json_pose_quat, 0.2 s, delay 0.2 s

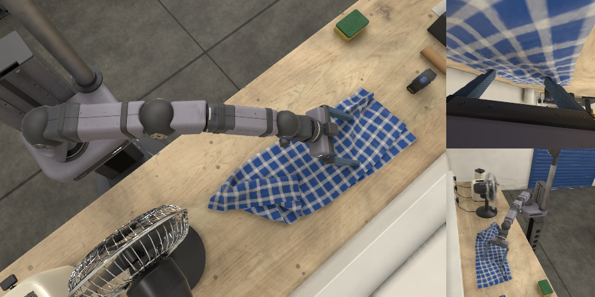R 566 641 19, 50 65 -57, -79 61 0, 128. Camera 536 183 926, -20 16 -97, 63 78 0
{"arm": {"position": [0.566, 0.641, 0.019], "rotation": [0.414, -0.392, 0.796, 0.204], "gripper": 0.128}}

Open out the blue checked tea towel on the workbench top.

{"arm": {"position": [0.568, 0.638, 0.029], "rotation": [0.412, -0.386, 0.801, 0.199], "gripper": 0.118}}
